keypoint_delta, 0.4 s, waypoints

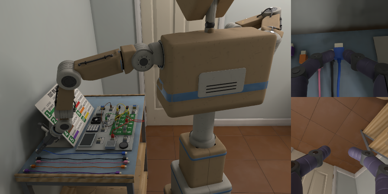R 437 541 1276, -7 98 16, -89 1 -45, 26, tips 0 -21 146, 0 21 147. L -566 719 901, -70 71 6, 8 0 100, 9, tips 0 12 145, 0 -13 146. Base. Camera 772, -2 45 89, 100 5 0

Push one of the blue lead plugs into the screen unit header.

R501500501503501501495500497t500499500i500502500 L532438483555543449569543468t500471483i500542471 B500500500
